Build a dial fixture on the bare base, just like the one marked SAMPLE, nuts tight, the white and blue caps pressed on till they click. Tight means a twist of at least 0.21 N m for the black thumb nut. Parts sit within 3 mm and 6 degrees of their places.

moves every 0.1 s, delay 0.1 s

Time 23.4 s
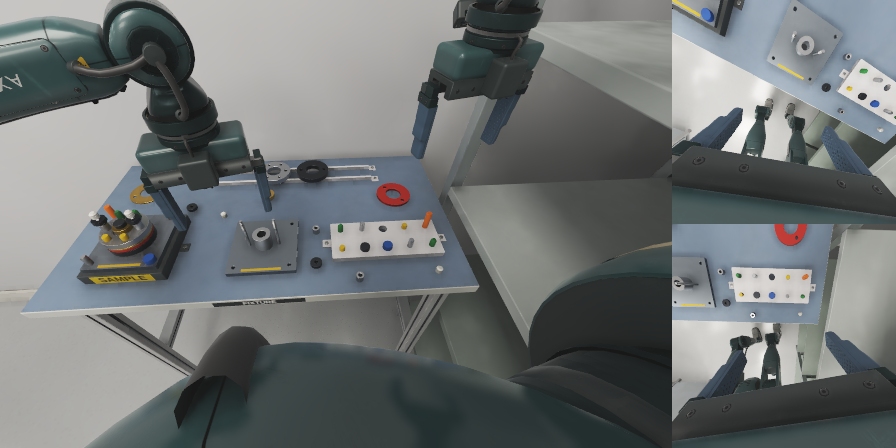C547 R543555337500600499595500531110e603495293 L459573320500600500595500531110e396525280

hold
B501501499
B504504498
B508509495
B512514493
B516519490
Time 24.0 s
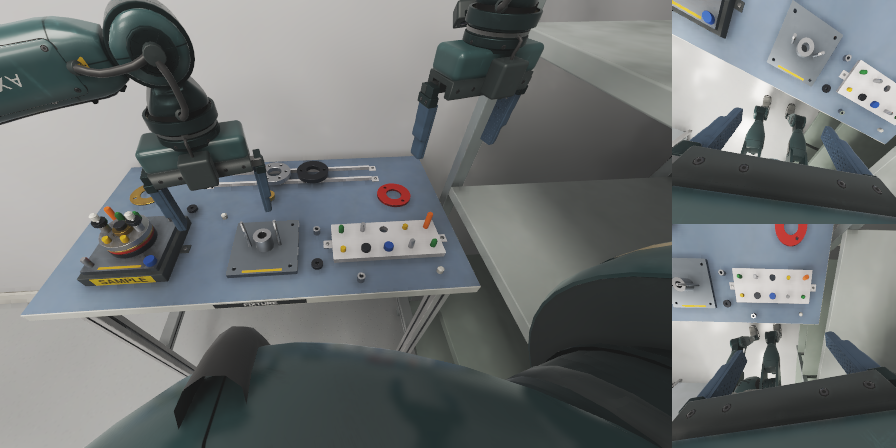C547 R543555337500600499595500531110e603495293 L458573321499600500595501531110e396525280

B519523488
B523526486
B525529485
B528532483
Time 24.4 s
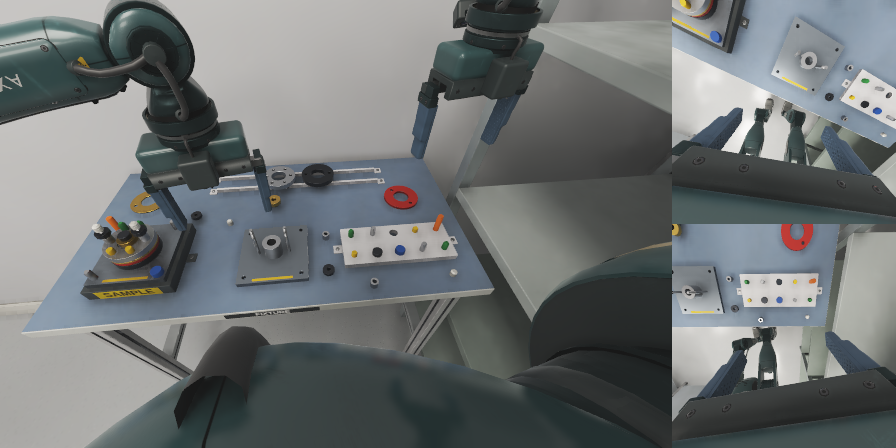C547 R543555337500600499595500531110e603495293 L459573321499600500595500531110e396525280

B530534481
B532536480
B533538480
B534539479
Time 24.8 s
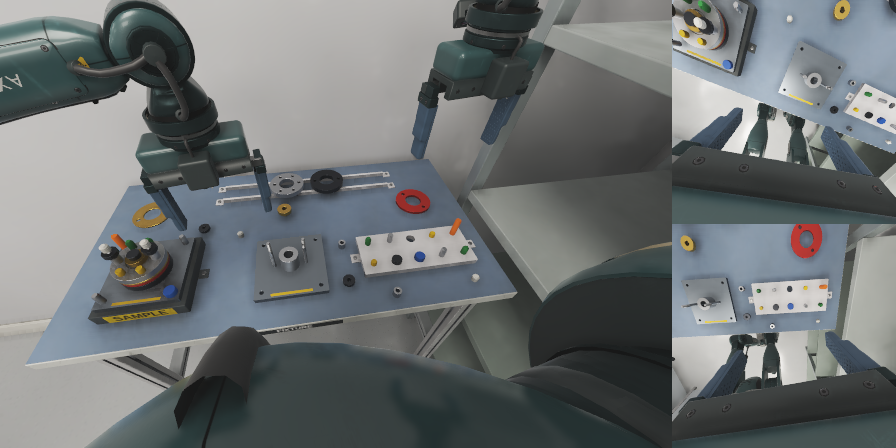C547 R543555337500600499595500531110e603495293 L459573320500600500595500531110e396525280

B534538479
B533537480
B533537480
B531536481
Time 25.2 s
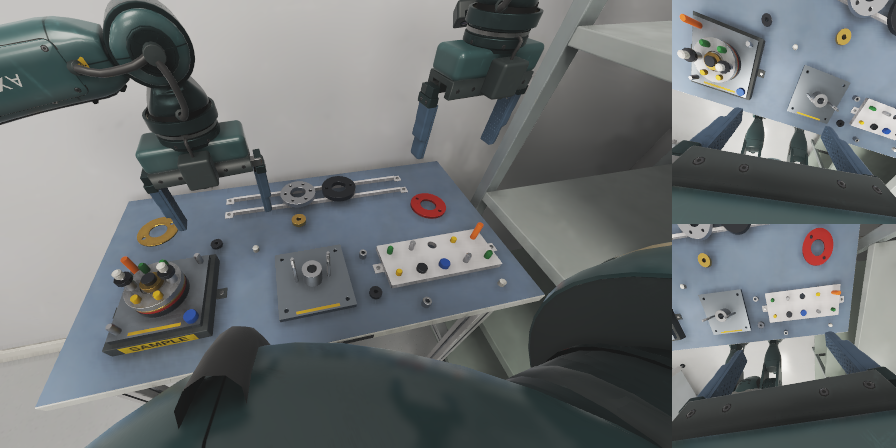C547 R543555337500600499595500531110e603495293 L459573320500600500595500531110e396525280

B529534482
B527531483
B525528484
B522525486
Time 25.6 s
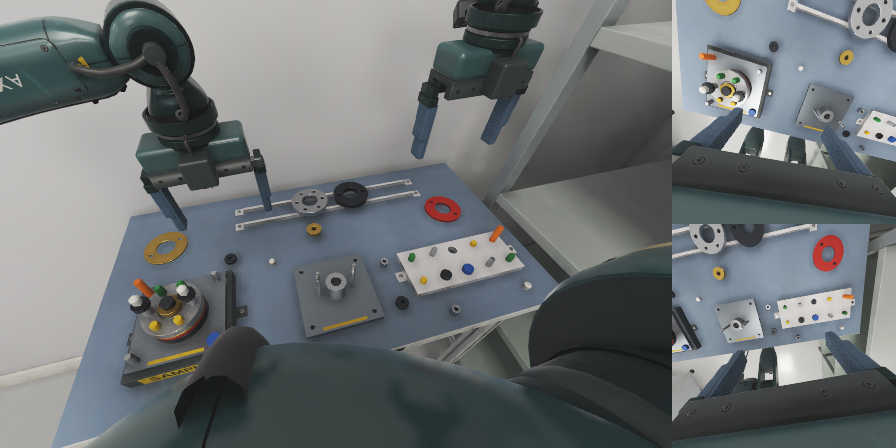C547 R543555337500600499595500531110e603495293 L459573320500600500595500531110e396525280

B518521489
B514517491
B511512494
B507508496
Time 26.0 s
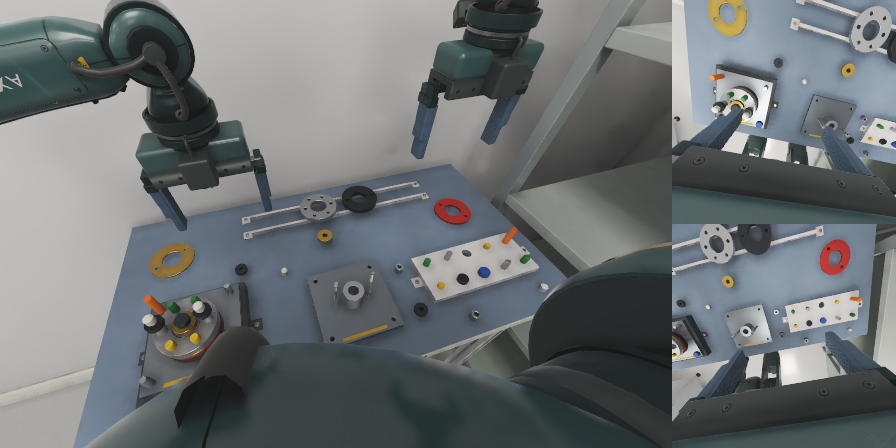C547 R543555337500600499595500531110e603495293 L459573320500600500595500531110e397525280

hold
hold
hold
hold
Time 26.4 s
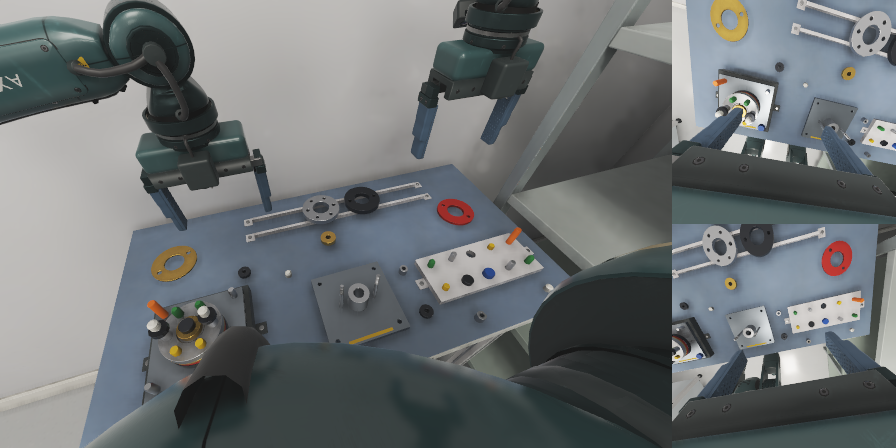C547 R543555337500600499595500531110e603495293 L459573320500600500595500531110e396525280

hold
L490503495
L479505488
L469507483
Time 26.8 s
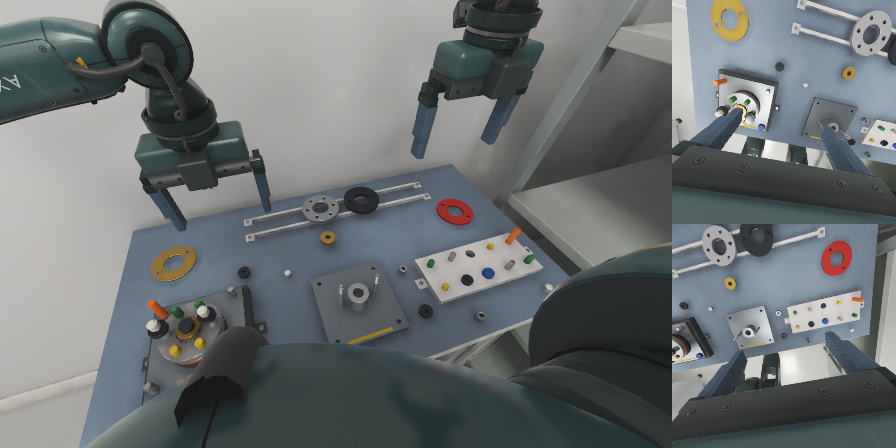C547 R543556337500600499595500531110e603495293 L457573320500600500595500531110e395525279

L466507482
L471506485
L480504490500500500500
L487503493
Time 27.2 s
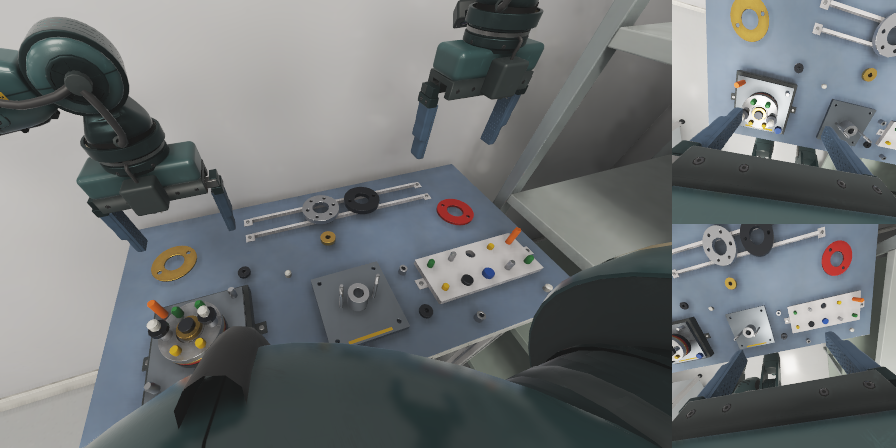C547 R543555337500600499595500531110e603495293 L445576313500600500595500531110e384528269

L491502496
L496501498
hold
hold
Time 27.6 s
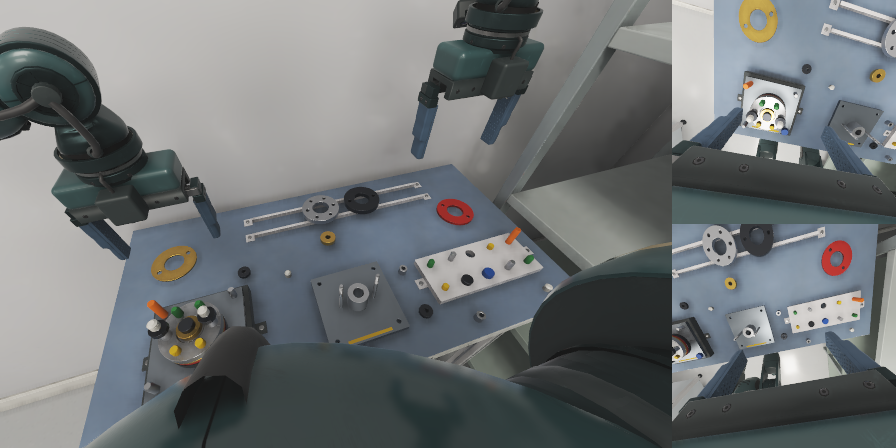C547 R543555337500600499595500531110e603495293 L440577311500600500595500531110e381529266

L500500500
R501500500
R503500501500501500500
R506499501500503501500
R509499502501504502500e507503493
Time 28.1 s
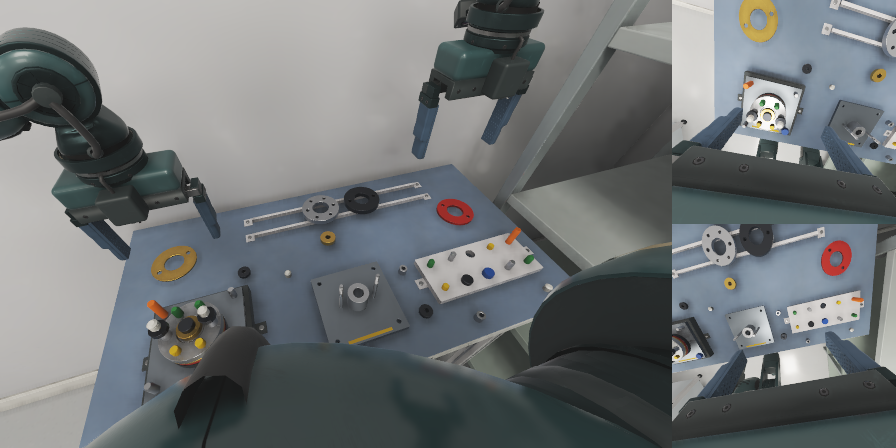C547 R544555337500600499595500530110e603495293 L441577311500600500595500531110e381529266

R513499502501506502500e509503491
R515500502501507502500e511505490
R517500502501508503500e513508489
R520502502501509504500e514510487
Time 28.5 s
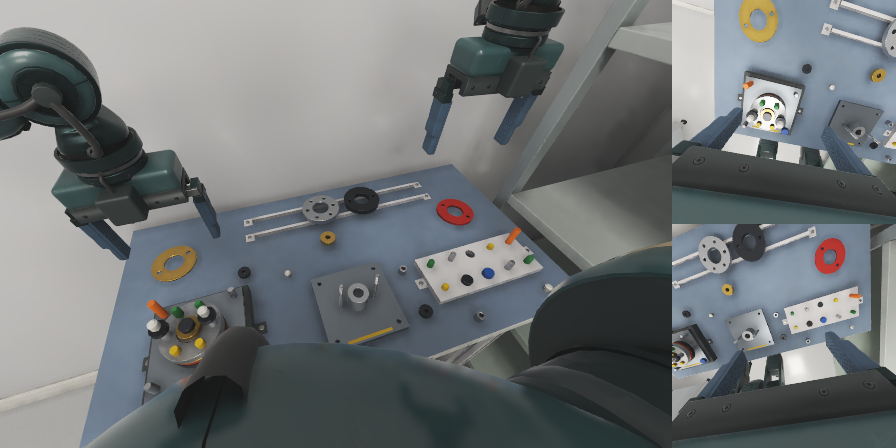C547 R549555338497600500597503522110e607497289 L440577311500600500595500531110e381529266

R521503502500509504500e516512486
R521504501500510505500e516515486
R520506500500510506500e517518486
R519509499499510507500e517521486
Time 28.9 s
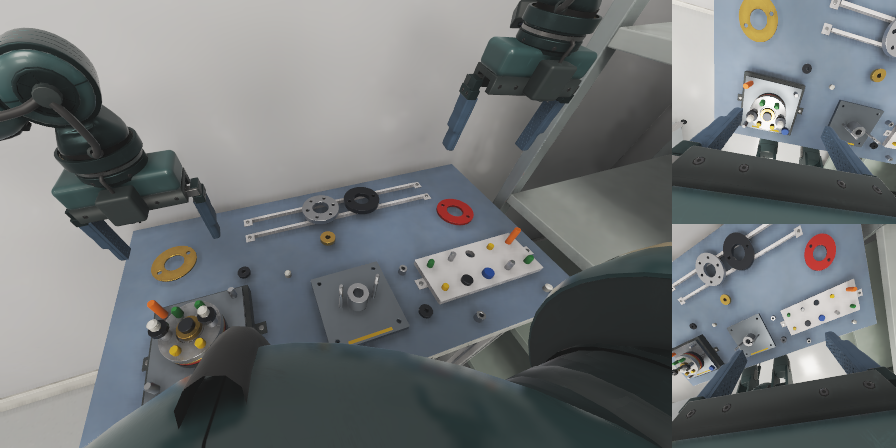C547 R557556339491600502599509509110e614502283 L440577311500600500595500531110e381529266

R516511499498510508500e516524488
R513513499498510508500e515527490
R508516499497508508500e514529493
R503518498497507509500
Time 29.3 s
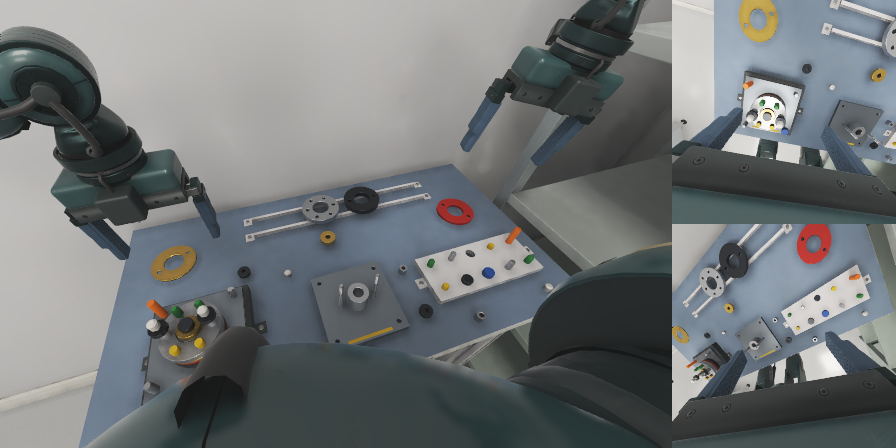C547 R564560338480598502598521495110e621513278 L440577311500600500595500531110e381529266

R498519498496505510500e509533499
R491520498496504510500e506534503
R485520499496502509500e503534508
R478519499496500508500e500534514
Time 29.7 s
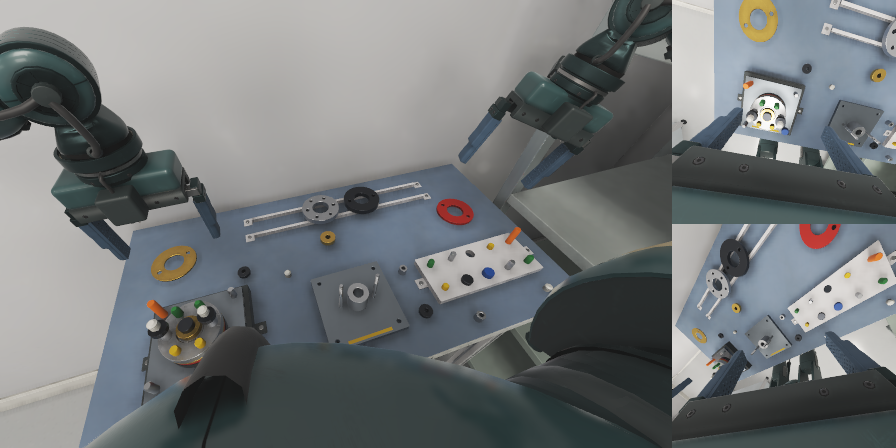C547 R563568338466594499593534485110e625526277 L440577311500600500595500531110e381529266

R473517499495498507500
R468516499496496507500e493530522
R464514499496495506500e490526524
R461510498497493504500e486519528
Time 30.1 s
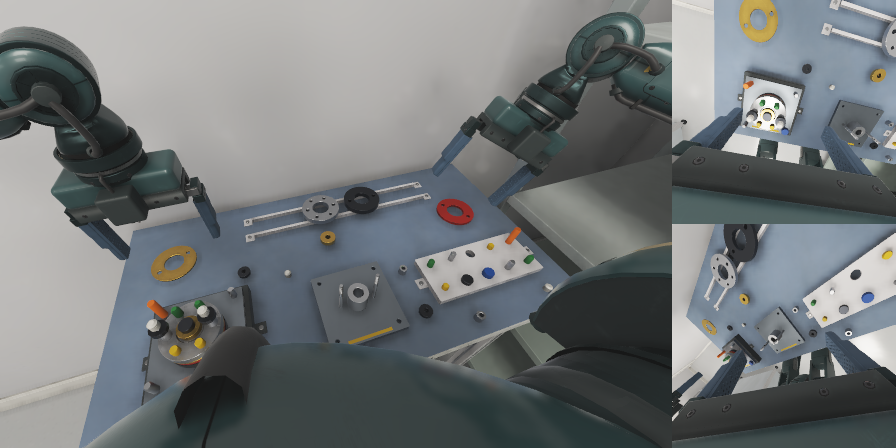C547 R552576337456589492589543485110e623540284 L440577311500600500595500531110e381529266

R460507496498492502500e483512530
R460505495499491501500e482507529
R461504494500491499500e479504530
R463503494501490497500e478499530
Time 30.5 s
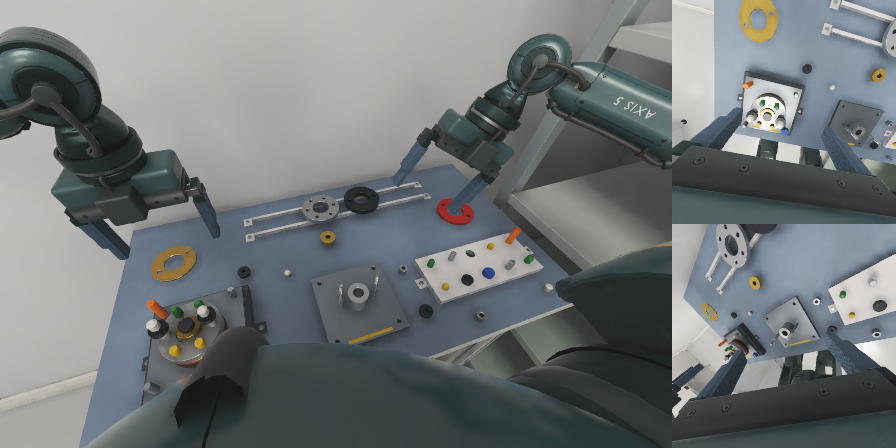C547 R535579336454587484589546494110e617546296 L441577311500600500595500531110e381529266

R466502493502490496500e476495529
R470500494503491494500e478490526
R474500493504491493500e476484525
R478499494505492492500e477482522
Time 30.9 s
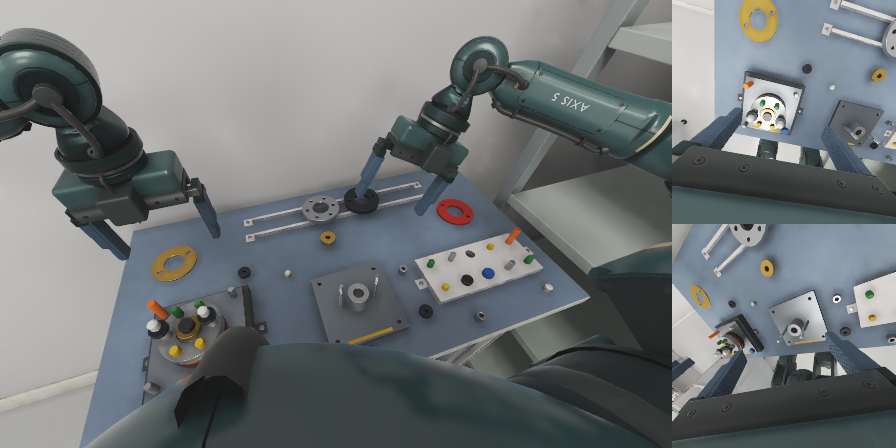C547 R521580333462591481591540508110e607544309 L440577311500600500595500531110e381529266

R482499495505493492500e478480519 Le500499500
R486500497506494491500e480478515
R489500498506494491500e480477513
R492499500506495491500e480478511
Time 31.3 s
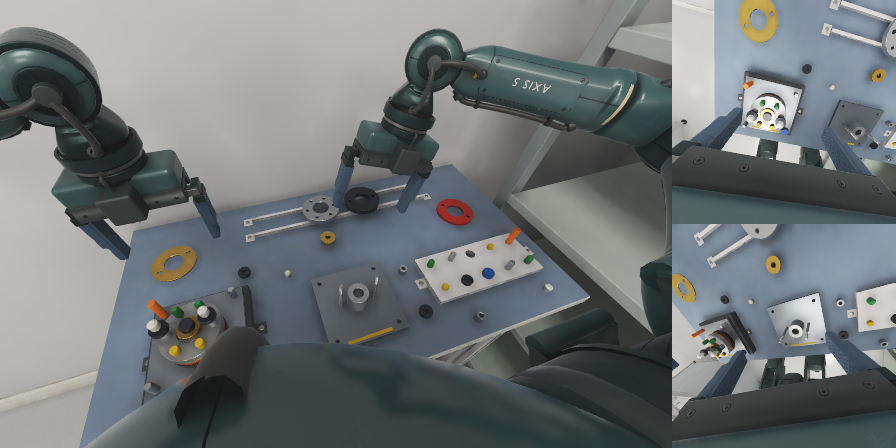C547 R513580331476596484594527520110e598536317 L440577311500600500595500531110e381529266

R494498501506496491500e483476508
R497499502506497492500e486477505
R499499502506498493500
R500499502505498494500e490484502
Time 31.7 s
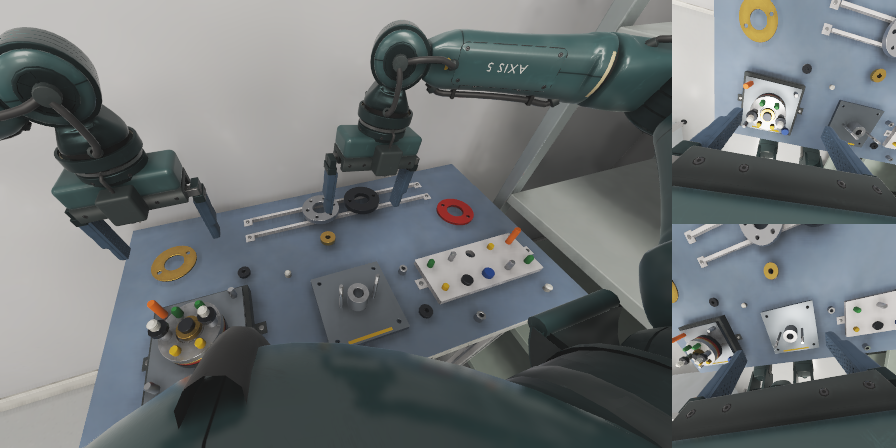C547 R511580332489599492595512528110e590526321 L440577311500600500595500531110e381529266

R500498502505499494500
R501498503504499495500e493485500
R501499502503499497500
R501499502502500498500
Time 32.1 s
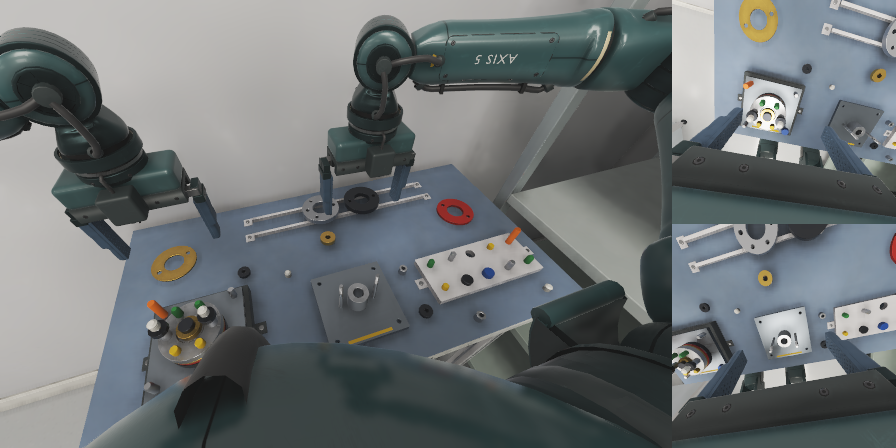C547 R511579333498600498595502530110e586520321 L441577311500600500595500531110e381529266

L500500500
hold
hold
hold
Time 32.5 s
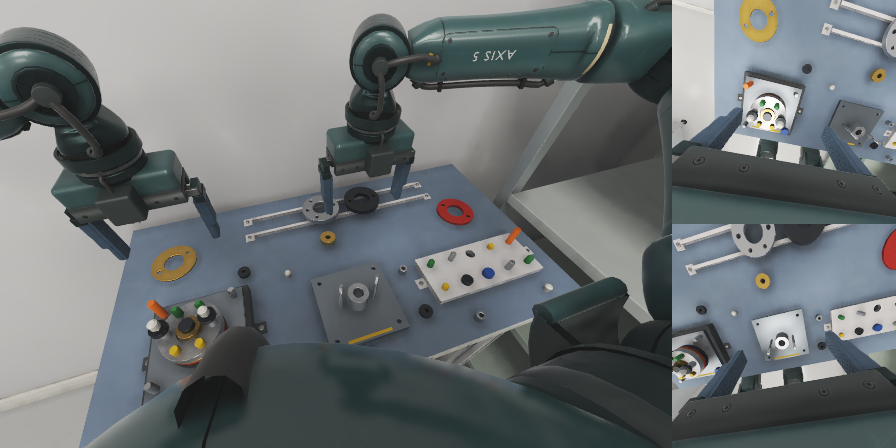C547 R511579333500600500595500530110e586519321 L440577311500600500595500531110e381529266

R501509511
R502519524
R504528536
R505532541
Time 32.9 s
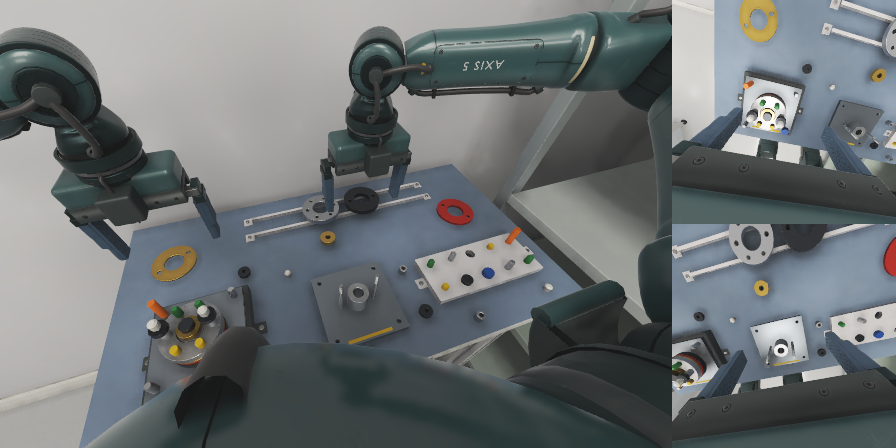C547 R512584340500600500595500530110e585521322 L440577311500600500595500531110e381529266

R506533543e491514507
R505533544500500500500e489513507
R505534544
R505534543
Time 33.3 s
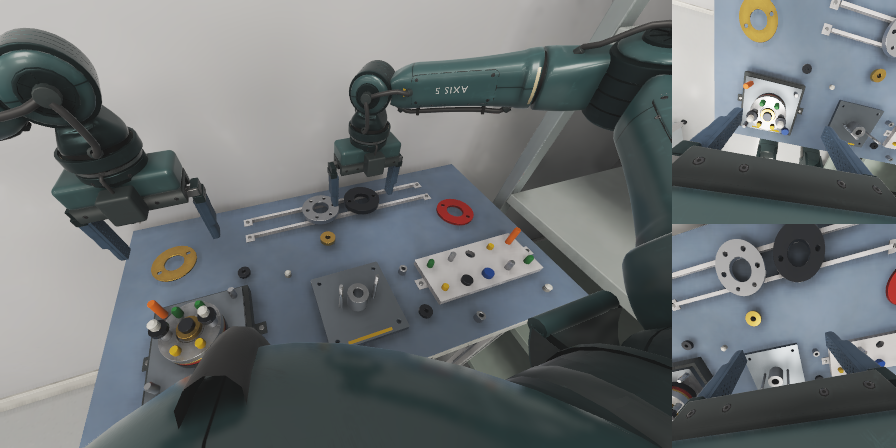C547 R514598357500600499595500530110e582528325 L440577311500600500595500531110e381529266

R505533544
R505532543
R504532542500500500500
R504530540
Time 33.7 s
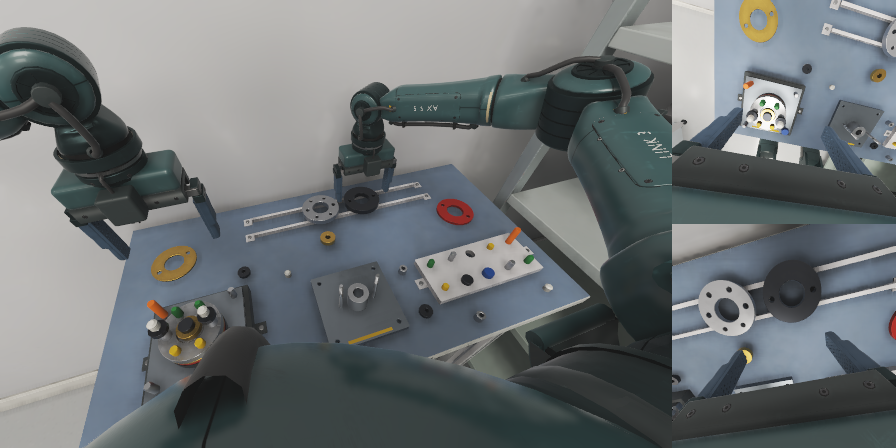C547 R516612375500600499595500530110e574536329 L440577311500600500595500531110e381529266

R503525533
R502518524
R501511516
R500506510
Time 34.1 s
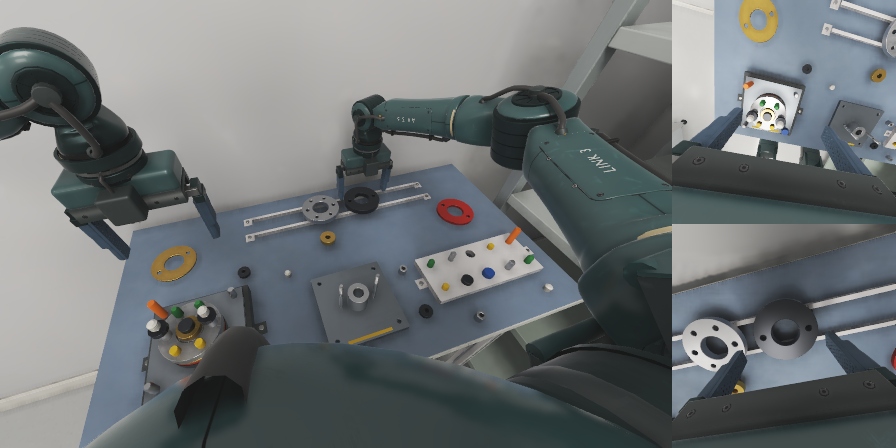C547 R518621388500600498595500530110e563544331 L440577311500600500595500531110e381529266

R500503505
R500501502
hold
hold
hold
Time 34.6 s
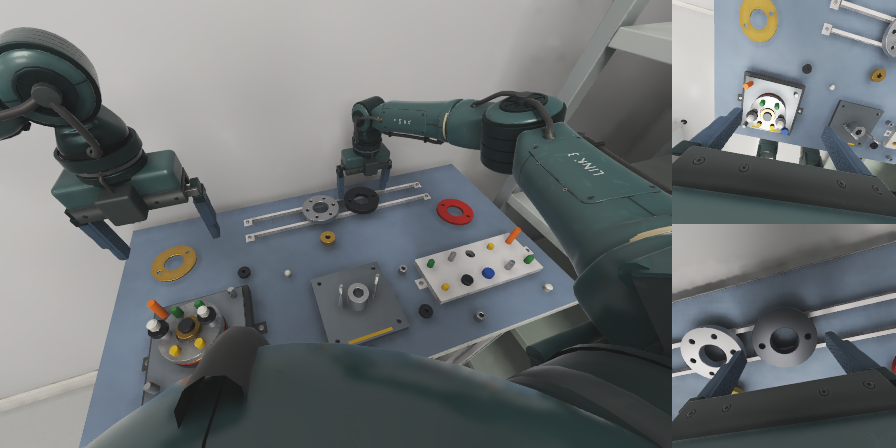C547 R518623389500600499595500530110e560546331 L440577311500600500595500531110e381529266

hold
R500510500
R500519499
R499521499
R500514500
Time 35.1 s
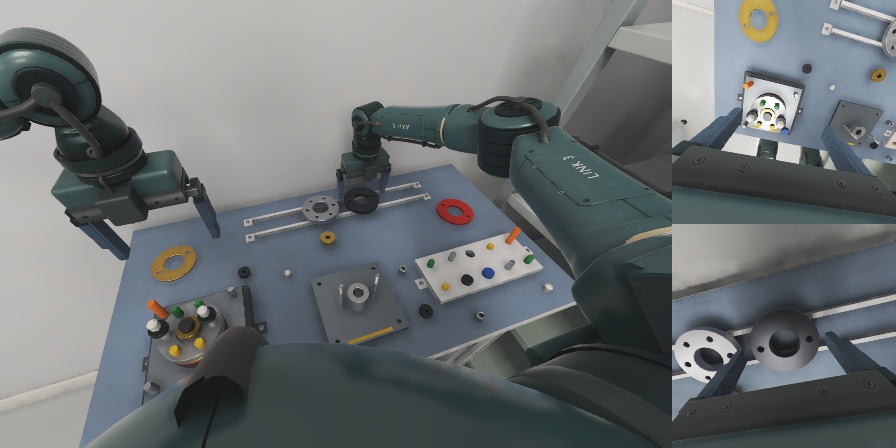C547 R518627389500600499595500530110e559548331 L440577311500600500595500531110e381529266

R500508500
R500503500
hold
R500500500500499500460
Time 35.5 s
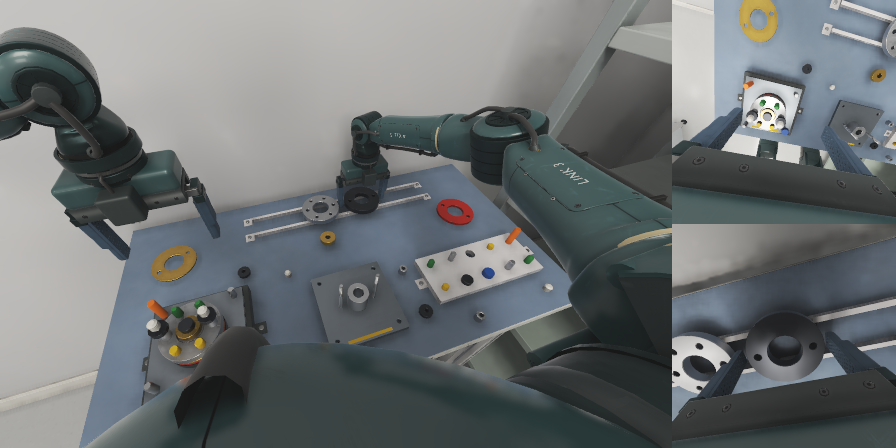C547 R518631389500600499595500530110e558551331 L440577311500600500595500531110e381529266

R500500500500500499460
R500500500500500500460
R499500500500500500460
R499500500500500500490
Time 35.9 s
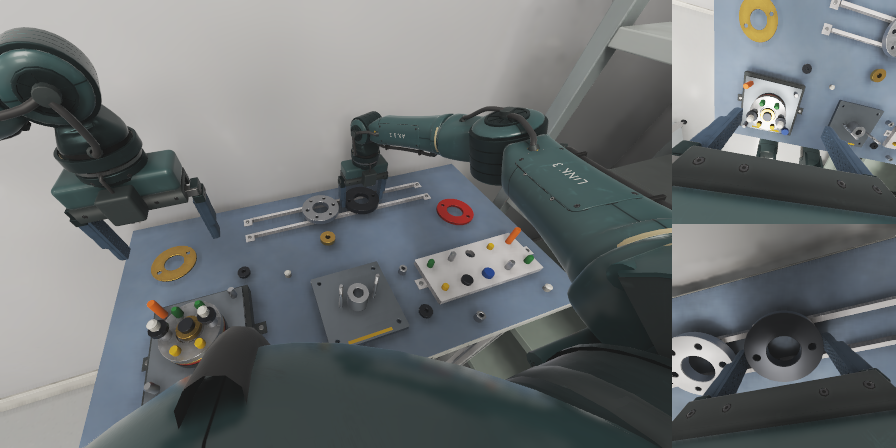C547 R518631389501600499595500531099e557551331 L440577311500600500595500531110e381529266

R499500500500500500490
R499500500500500500490
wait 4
R500500500
hold
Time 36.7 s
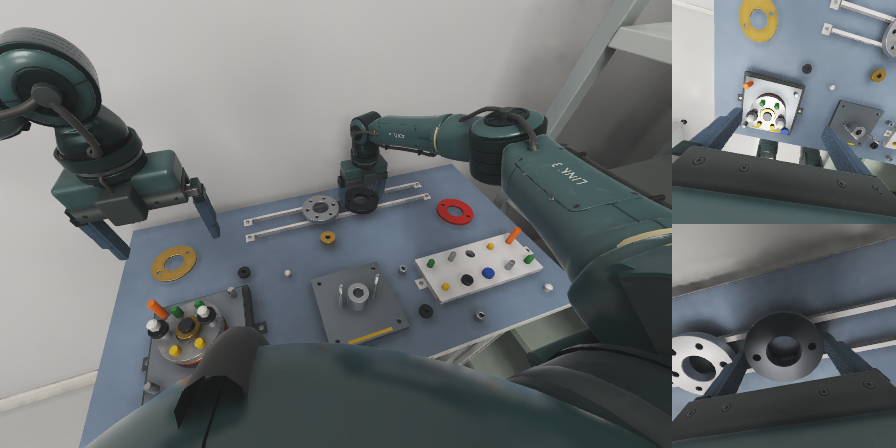C547 R518631389501600499595500531099e557551331 L440577311500600500595500531110e381529266

hold
R500487499
R500473496
R499459488
R498455475e530467498
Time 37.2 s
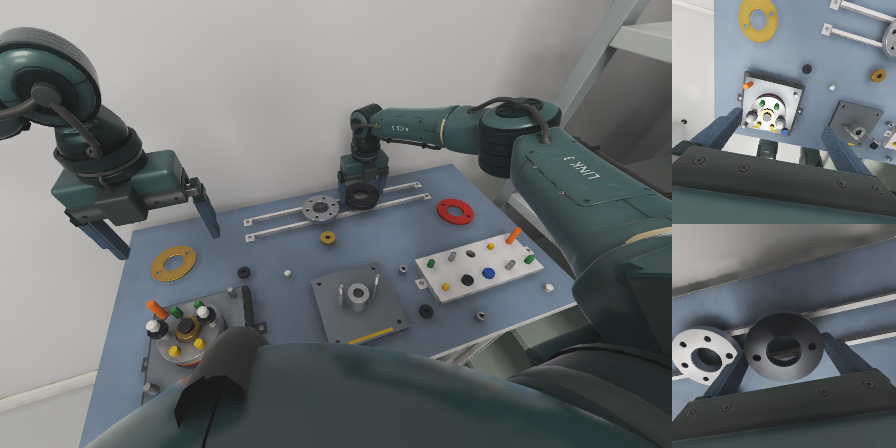C547 R518624388501600499595499531099e560548331 L440577311500600500595500531110e381529265

R497463462
R496476454
R495485449
R495488448
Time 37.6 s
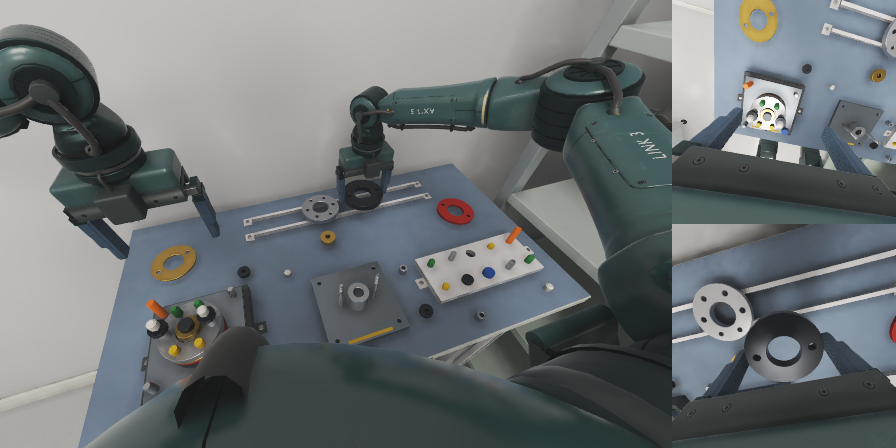C547 R516612372501600499595499531099e572536329 L440576311500600500595500531110e381529266

R495489447
R495490447
R495490448e513490494
R495490447e510490495
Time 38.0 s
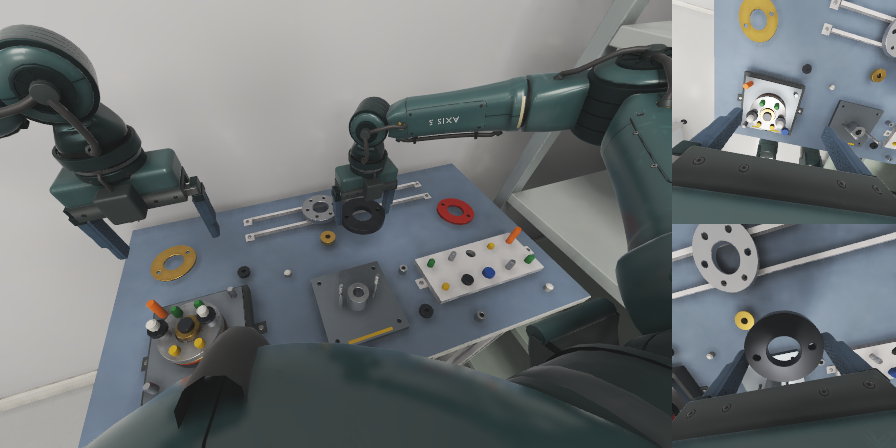C547 R514608350501600499595499530099e581533326 L440576311500600500595500531110e381529266

R495489448e508491496
R495490448
R495491449
R495492452
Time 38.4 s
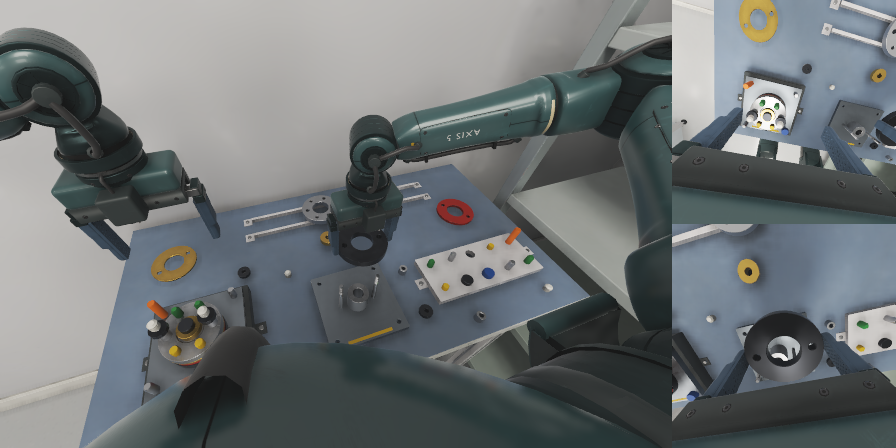C547 R512605328501600499595499530099e584530324 L440577311500600500595500531110e381529266

R496496462
R497501474
R498505486
R499506495
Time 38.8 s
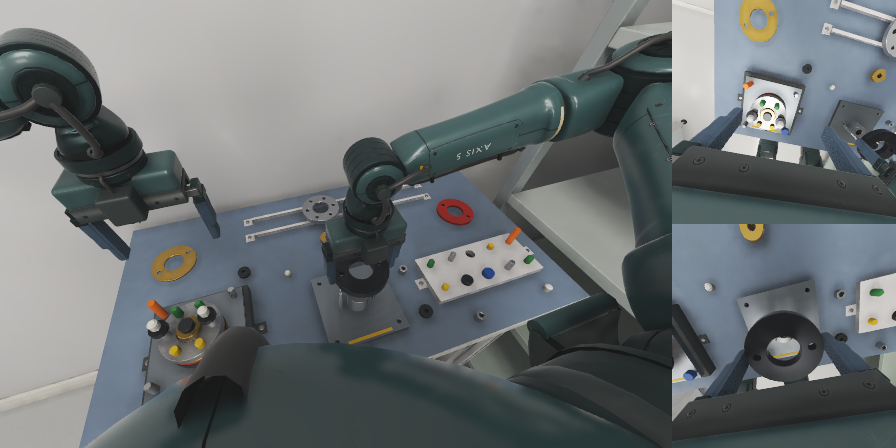C547 R511605314501600499595499531099e583529325 L440577311500600500595500531110e381529266

R500503499
hold
hold
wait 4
R500501499
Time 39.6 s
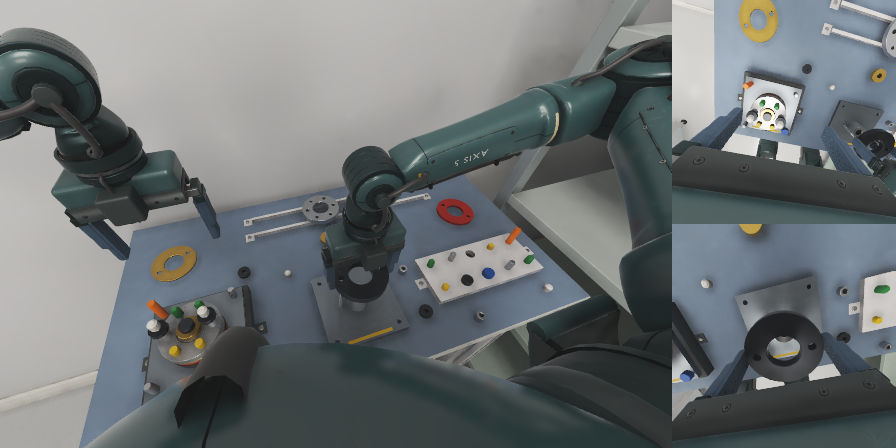C547 R511606314501600499595499530099e582531325 L440577311500600500595500531110e381529266

R500504498
R500507498e498501501
R500509499e497503501
R500513500e498505502
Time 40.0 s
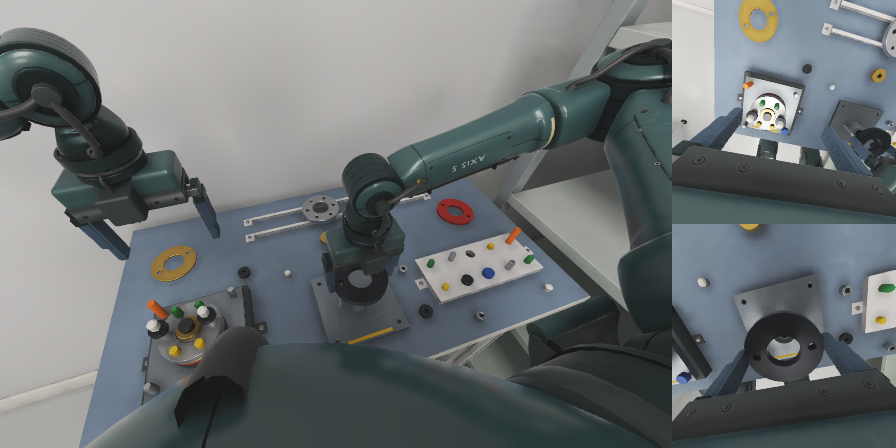C547 R511609313501600499595499531099e581531326 L440577311500600500595500531110e381529266

R500517500e497508502
R500520500e497510502
R500520499500499500500e497511502
R500515500e497508501 Le500497500
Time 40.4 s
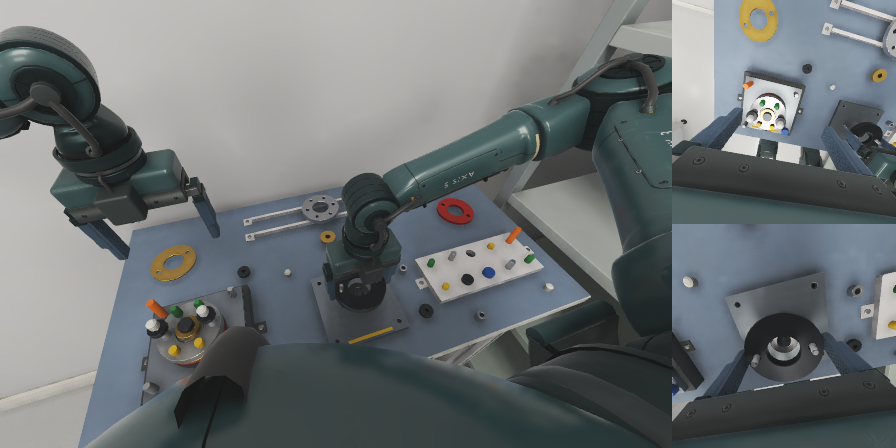C547 R511617313501600499595499531099e580535327 L440576311500600500595500531110e381529266

R500512499e497508501
R500512499e498508501
R500514499e497506502
R500515499
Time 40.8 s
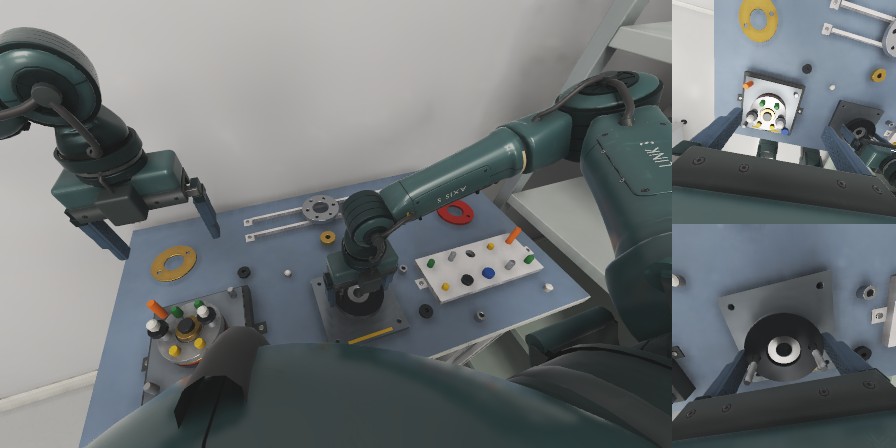C547 R511624313501600499595499531099e579539327 L440577311500600500595500531110e381528266

R500514499
R500510499
R500506499
R500502499
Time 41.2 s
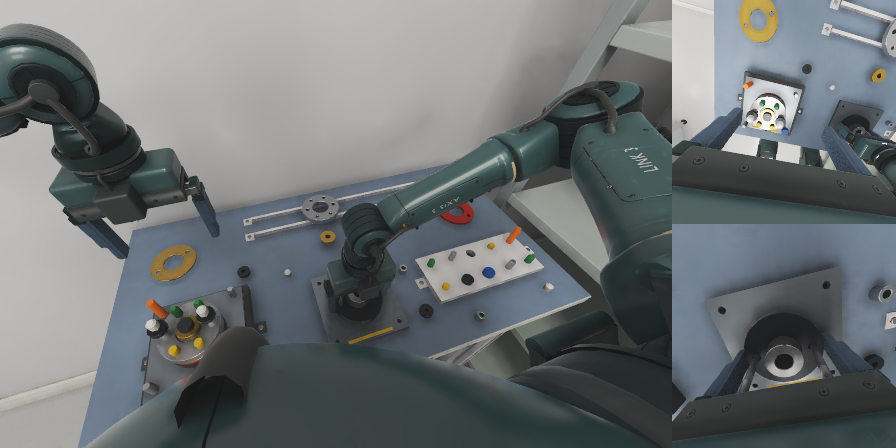C547 R511629313501600499595499531099e577542328 L440576311500600500595500531110e381528265

hold
R500499499
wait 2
R500501499500500500514
R500501499500500500508
hold
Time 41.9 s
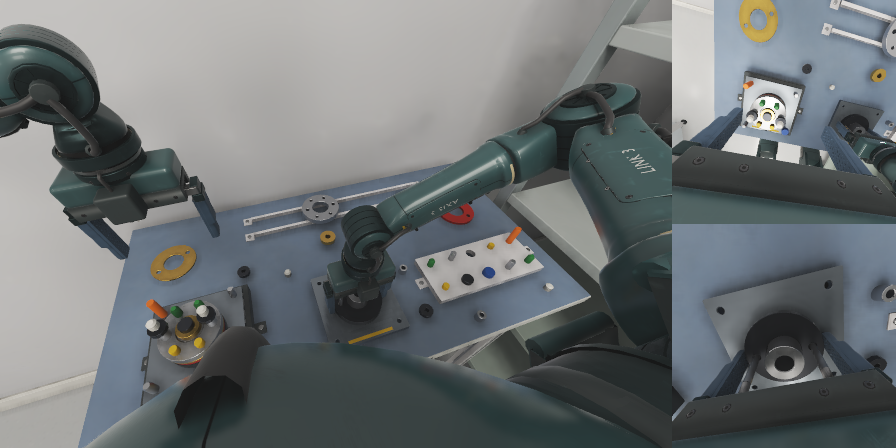C547 R511630313501600499595500531106e577542328 L440576311500600500595500531110e381528266

hold
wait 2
R500486501
R500470501
R500456500
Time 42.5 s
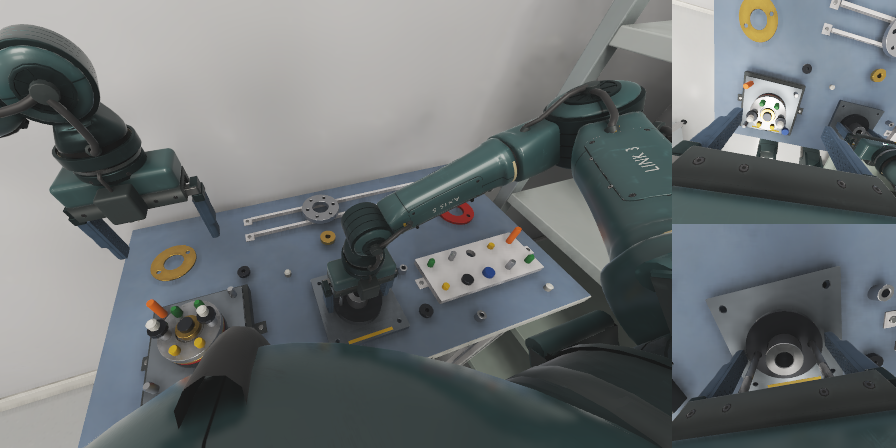C547 R511626313501600499595500531107e577541328 L440576311500600500595500531110e381528266

R501449501500501500500
R505447505500502500500
R512452511500505500500e521475488
R524468522499509500500e529485483
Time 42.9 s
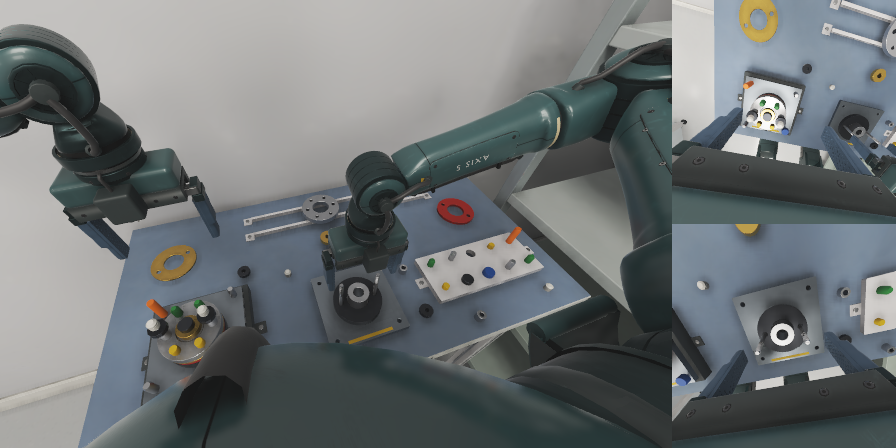C547 R512606315500600500596500529107e583531325 L440576311500600500595500531110e381528266

R533486532499513500500e537496479
R539504536499515500500e536507478
R539513537500515499500e529510481
R539517537500515499500e524510483
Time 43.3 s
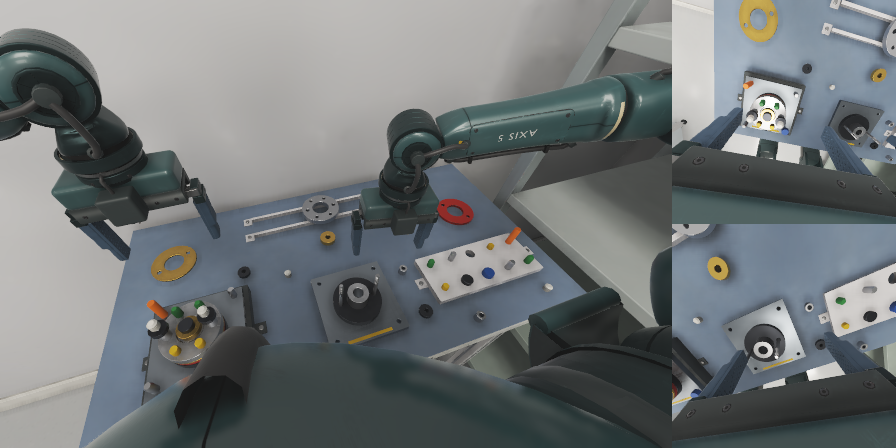C547 R526602328500600498599500511107e597529317 L440577311500600500595500531110e381529266

R538517537501515499500
R538517536501515500500
R539518536500515500500
R539517536500515499500
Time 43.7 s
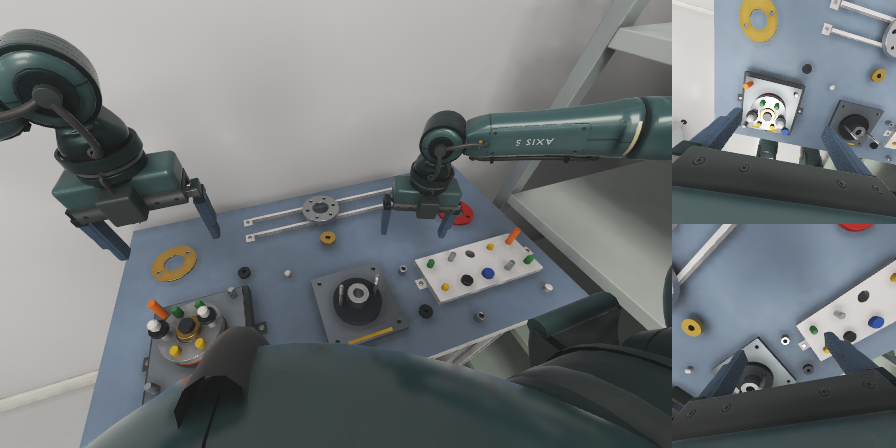C547 R542609343500600499599500489107e605533310 L440577311500600500595500531110e381529266

R538517537501515499500
R538517537501515500500
R539517537500515500500
R538517536500515500500e495502504
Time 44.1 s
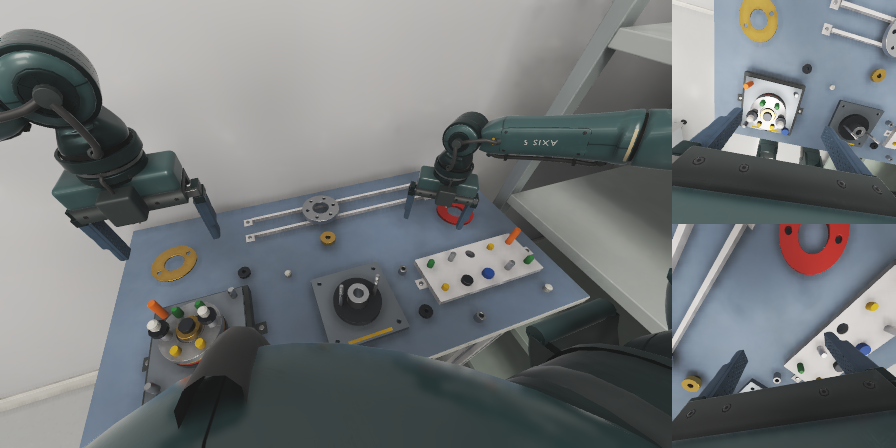C547 R558617358500600498595499468107e608537308 L440577311500600500595500531110e381529266

R537517536501515499500
R537516536501515499500
R535515534501514500500
R529513528500511500500
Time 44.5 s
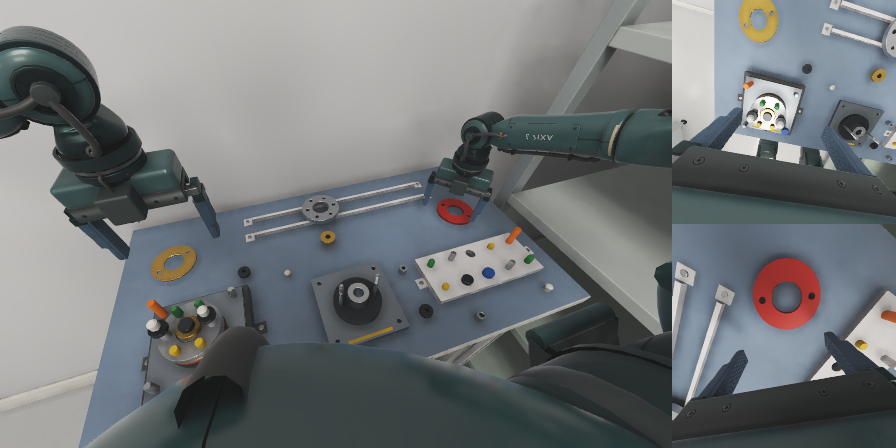C547 R574623372500600498586499448107e605538311 L440576311500600500595500531110e381528266

R521510520500508500500
R512506513501505500500
R508503508501503499500
R504501504
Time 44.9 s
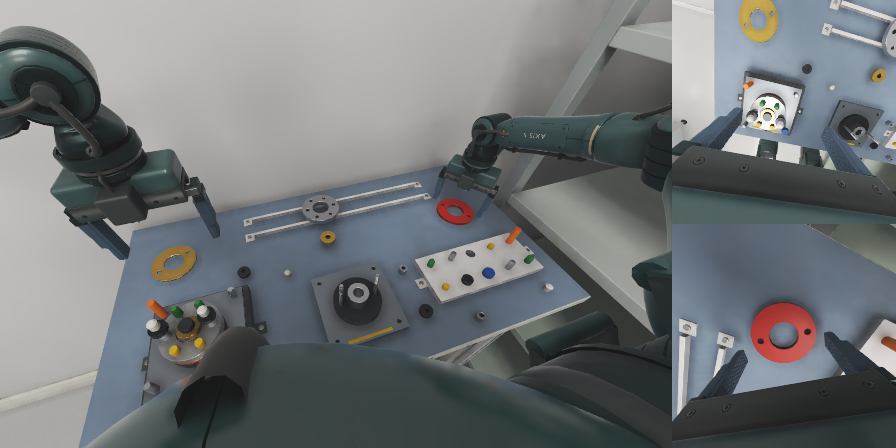C547 R582627380500600499579499439107e601542314 L440577311500600500595500531110e381528266

R502501501500501500500
hold
R500500500
hold
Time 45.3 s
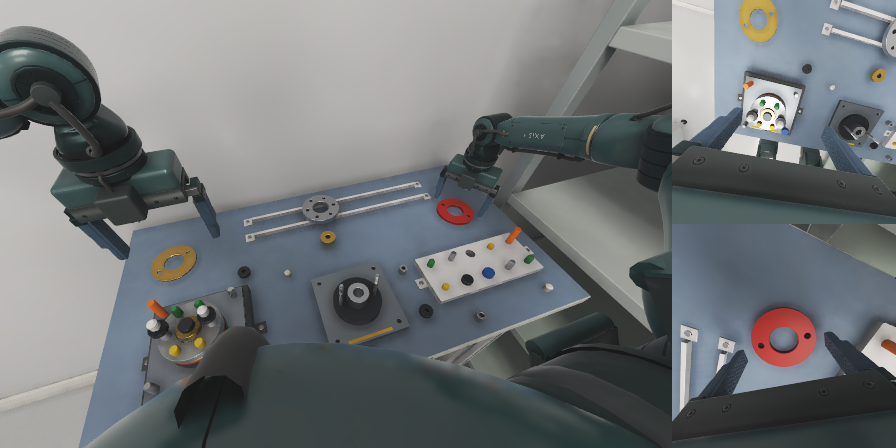C547 R583627381500600499579499438107e600542315 L440577311500600500595500531110e381528266

hold
R501509500
R501518500
R501519500
R500513500
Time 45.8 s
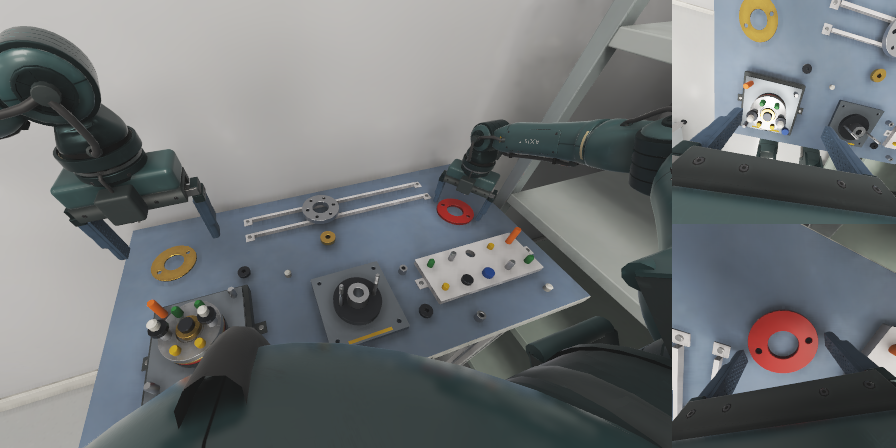C547 R583632381500600498579499438107e600544315 L440577311500600500595500531110e381528266

R500506500
R500503500
hold
R500502500500500500460
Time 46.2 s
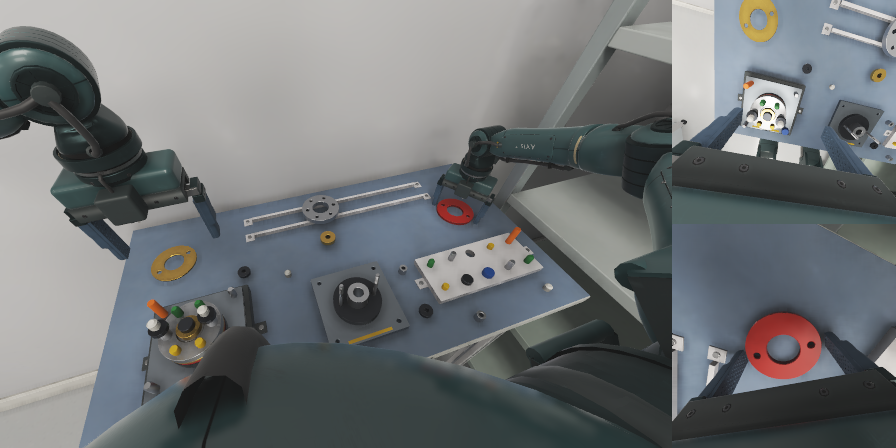C547 R583634381500600499579499438107e599545316 L440577311500600500595500531110e381528266

R500502500500500500460
R500502500500500500460
R501502500500500500490
R501502500500500500490
